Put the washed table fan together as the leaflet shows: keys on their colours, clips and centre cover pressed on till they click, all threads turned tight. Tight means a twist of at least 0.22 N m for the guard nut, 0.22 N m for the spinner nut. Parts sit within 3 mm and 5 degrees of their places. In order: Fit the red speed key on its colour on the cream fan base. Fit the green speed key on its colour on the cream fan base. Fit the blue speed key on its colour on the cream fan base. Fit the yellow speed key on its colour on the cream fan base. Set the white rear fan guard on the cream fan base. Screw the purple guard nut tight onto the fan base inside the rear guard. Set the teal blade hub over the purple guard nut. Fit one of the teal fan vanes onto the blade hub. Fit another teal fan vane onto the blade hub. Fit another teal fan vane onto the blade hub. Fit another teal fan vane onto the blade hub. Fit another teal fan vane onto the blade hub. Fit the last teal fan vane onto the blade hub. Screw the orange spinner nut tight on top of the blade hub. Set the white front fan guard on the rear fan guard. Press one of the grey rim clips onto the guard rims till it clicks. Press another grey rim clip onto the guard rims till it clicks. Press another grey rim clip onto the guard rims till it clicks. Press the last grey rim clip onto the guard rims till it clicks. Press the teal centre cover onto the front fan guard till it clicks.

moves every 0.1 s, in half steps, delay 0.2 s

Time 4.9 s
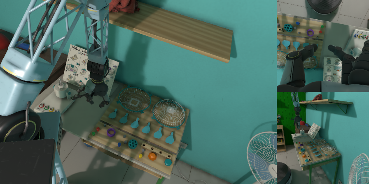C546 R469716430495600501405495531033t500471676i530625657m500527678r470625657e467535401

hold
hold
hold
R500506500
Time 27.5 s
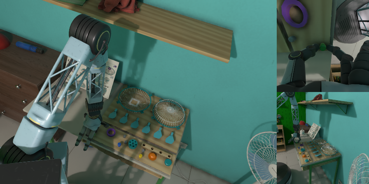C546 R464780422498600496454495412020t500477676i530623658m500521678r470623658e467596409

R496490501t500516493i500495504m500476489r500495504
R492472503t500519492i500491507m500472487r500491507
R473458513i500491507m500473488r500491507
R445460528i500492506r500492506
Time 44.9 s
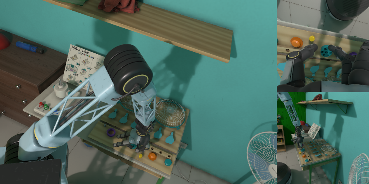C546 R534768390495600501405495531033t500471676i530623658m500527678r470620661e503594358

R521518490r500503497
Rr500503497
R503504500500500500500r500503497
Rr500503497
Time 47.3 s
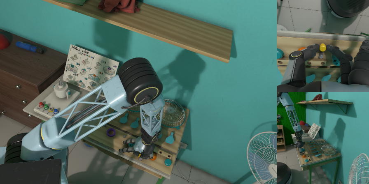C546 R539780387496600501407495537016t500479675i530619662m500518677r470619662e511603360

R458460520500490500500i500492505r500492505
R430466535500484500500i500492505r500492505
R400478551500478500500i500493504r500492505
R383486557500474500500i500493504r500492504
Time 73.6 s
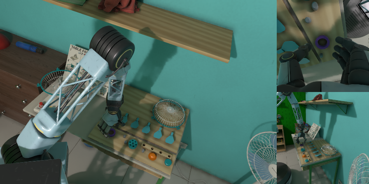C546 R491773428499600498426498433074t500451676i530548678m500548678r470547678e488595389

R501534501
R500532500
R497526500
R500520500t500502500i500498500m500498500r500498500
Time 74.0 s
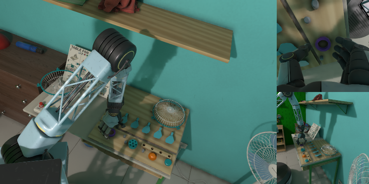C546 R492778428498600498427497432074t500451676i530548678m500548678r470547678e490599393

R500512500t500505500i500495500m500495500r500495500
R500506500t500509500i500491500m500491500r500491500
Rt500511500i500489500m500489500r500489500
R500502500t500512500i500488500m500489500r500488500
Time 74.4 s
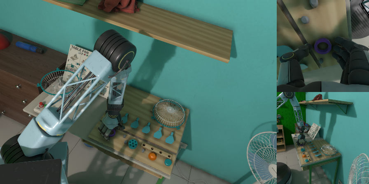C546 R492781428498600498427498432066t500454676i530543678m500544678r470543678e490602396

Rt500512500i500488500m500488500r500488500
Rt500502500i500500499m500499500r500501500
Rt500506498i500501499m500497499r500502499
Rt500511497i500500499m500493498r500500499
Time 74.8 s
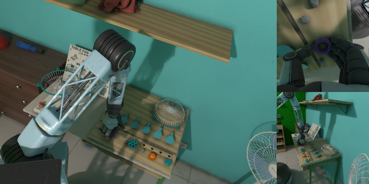C546 R492781428499600499427498432055t500461676i530532678m500539679r470533678e489601396

Rt500513496i500497499
R497492500t500513497i500495499m500489498r500495499
R494472503i500495499m500487498r500495499
R483454512500494500500m500485498
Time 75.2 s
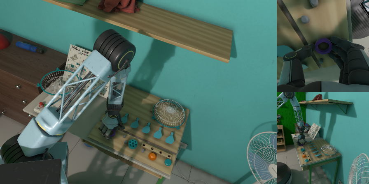C546 R491781428498600498427498432053t500465675i530530677m500541678r470530677e489601395

R465444525500486500500t500511498i500497500m500484497
R444440543500480500500i500497500m500483497
R424438558500478500500
R412438568500474500500
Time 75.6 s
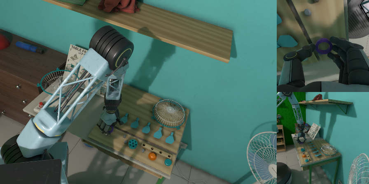C546 R485771433499600499432498426053t500465675i530529677m500541678r470528676e485594391

R405438572500470500500
R403438573500466500500
R401438574500464500500
R399438575499464501500
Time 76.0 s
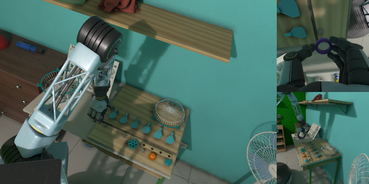C546 R467758447500600498449498414053t500464675i530529677m500540678r470528676e475588392

R401438576500464503500e465490516
R401440576501462501500e468494519
R399442575501460501500e472500523
R398444576500460500500
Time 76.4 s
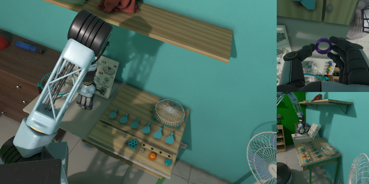C546 R447745462500600498472498404052t500464675i530529677m500540678r470528676e467586395

R399446578500462500500
R399450575501462501500
R402456572501464501500
R409468568501466501500
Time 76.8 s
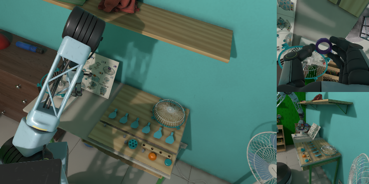C546 R426734477501600498500498400052t500464675i530529677m500540678r470528676e462588401

R415478565500466500500
R424488558500468500500
R434496550501472501500
R444504540501476501500
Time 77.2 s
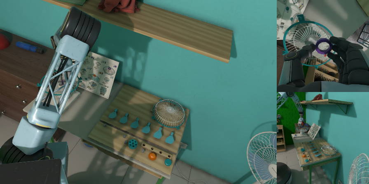C546 R409729490501600497524497403052t500464675i530529677m500540678r470528676e457593411

R452510535501478501500
R465512527500484500500
R478516517
R489514509
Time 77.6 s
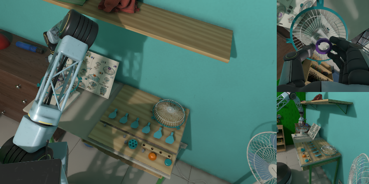C546 R399731498501600497538497408052t500464675i530529677m500540678r470528676e454600419

R494508503
hold
hold
hold
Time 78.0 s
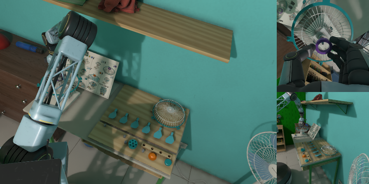C546 R397733499501600498539497408052t500464675i530529677m500540678r470528676e453601421

R501520501
R500542503
R500560503
R499560504503498500500
R499554501
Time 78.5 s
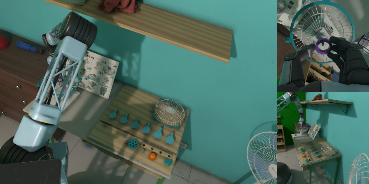C546 R397740500501600497539497408052t500464675i530529677m500540678r470528676e453605424

R500542500
R500530500
R501518499
R500508500
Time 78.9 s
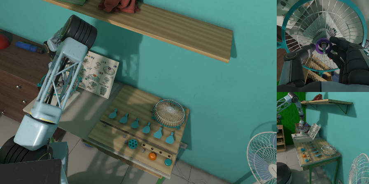C546 R397748500501600499539498408052t500464675i530529677m500540678r470528676e452609428

hold
hold
hold
R500502500
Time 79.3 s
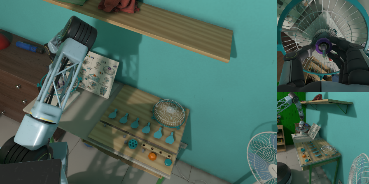C546 R397750500501600499539499408052t500464675i530529677m500540678r470528676e452610428

R500506500500508500500
R500506500500540500500
R501504501500576500500
R503504500500598500500
R503502500500606500500
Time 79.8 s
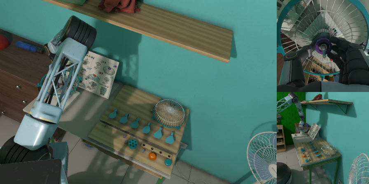C546 R397751500501600498523498403052t500464675i530528677m500540678r470528676e449608428

R503502500501608501500
R503502500501608501500
R503502500501608501500
R503502500500606500500
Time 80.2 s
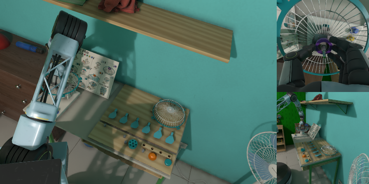C546 R398751500499600498452498412052t500464676i530528677m500540678r470528676e440603427

R501502499500606500500
R501502499500608500500
R501502499500610500500
R501502499500612500500
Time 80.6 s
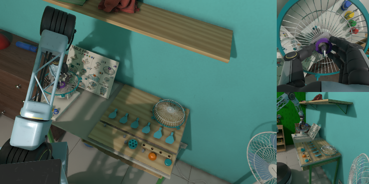C546 R398751499498600499405498468052t500464676i530528677m500540678r470528676e430599425

R500502497500612500500
R499502499500612500500
R499502499500610500500
R499502499500610500500
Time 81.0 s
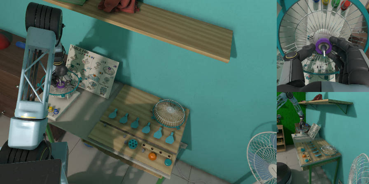C546 R398751499498600501410498544052t500464676i530528677m500540678r470528676e419596423

R499502499500610500500
R497502500500612500500
R497502500500612500500
R497502500500610500500
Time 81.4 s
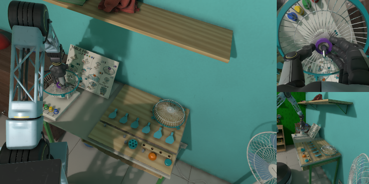C546 R398751498499600502467498594052t500464676i530528677m500540678r470528676e407595421

R499502501500610500500
R499502501500612500500
R497502503500612500500
R497502503500610500500
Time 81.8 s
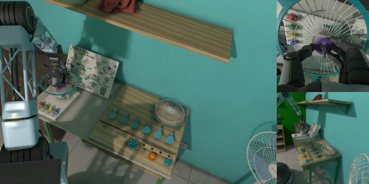C546 R397751498500600502543498590052t500464676i530528677m500540678r470528676e394596420

R499502504500608500500
R500502503500606500500
R500502503499604501500
R500502503500604500500
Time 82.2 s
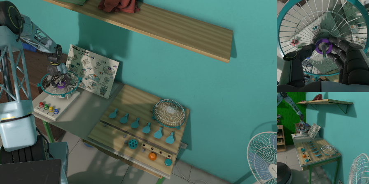C546 R396751499501600501594498535052t500464676i530528677m500540678r470528676e382599418

R500502503500606500500
R500500503500606500500
R501502504501606501500
R501502504501606501500
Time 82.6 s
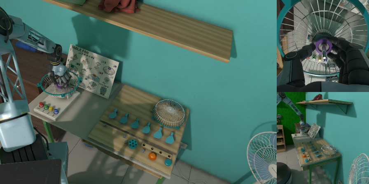C546 R396751499501600500593499462052t500464676i530528677m500540678r470528676e371604418

R503500503500604500500
R503500503499602501500
R503500503500600500500
R501500501501600501500
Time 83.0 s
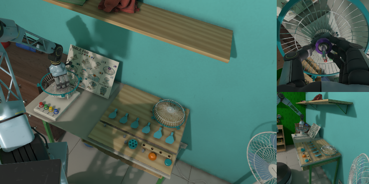C546 R397751500501600499543498410052t500464676i530528677m500540678r470528676e362610417

R503502500501594501500e443544495
R501500501500562500500
hold
R500500500500504500500
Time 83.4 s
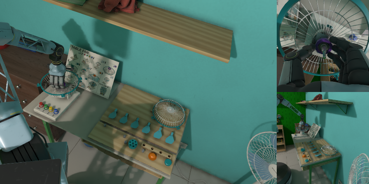C546 R397751500499600498475498403052t500464676i530528677m500540678r470528676e353617417

hold
hold
Rt500506499m500491499
R500498500t500501500i500499500m500500501
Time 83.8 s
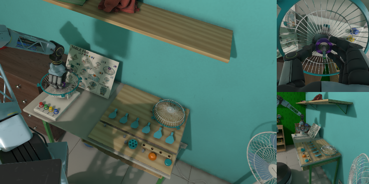C546 R397751500499600498472498404052t500464676i530528677m500540678r470528676e352617417

R499496499t500499500i500501500m500501500r500501500
R500494497500494500500
R499496496500460500500t500499500i500502500m500501500r500502500
R499498499500424500500t500499500i500502500m500501500r500502500
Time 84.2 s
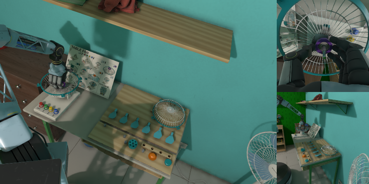C546 R397750500499600498474498403056t500462676i530529677m500542679r470528676e353617416

R500500500500402500500t500495500i500506500m500505500r500506500e533472501
R499500499500398500500t500491499i500512500m500508499r500512501
R499500499501398499500t500491499i500512500r500513501
R500498500500398500500t500495500i500509501m500504500
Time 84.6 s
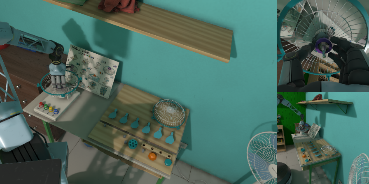C546 R397750500500600498533498406064t500458676i530535677m500546678r470534677e359612417

R501500499500398500500m500499500r500506501
R499500499500400500500
R500500497500400500500i500501500m500497500
R501498499500396500500m500497500
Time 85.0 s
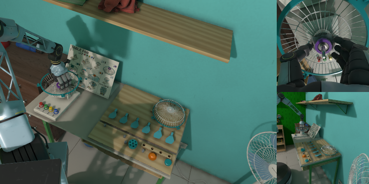C546 R397750500501600499591498459072t500453676i530544678m500548678r470544678e368606417

R501500499500394500500m500497500e547476504
R499500499500394500500
R500500497500394500500
R503500500500394500500
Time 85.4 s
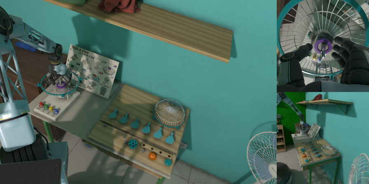C546 R397750499502600500597498522069t500453676i530544678m500545678r470544678e377601418

R503498500500396500500
R500500500500396500500
R499498499500394500500
R503500497500392500500
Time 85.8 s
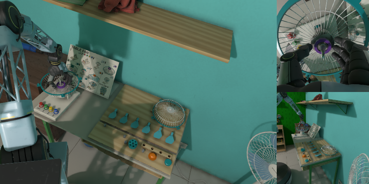C546 R397750499501600502549498587069t500453676i530544678m500545678r470544678e389597419

R503500500500390500500
R503500500500390500500
R501500501500390500500
R501500499500390500500
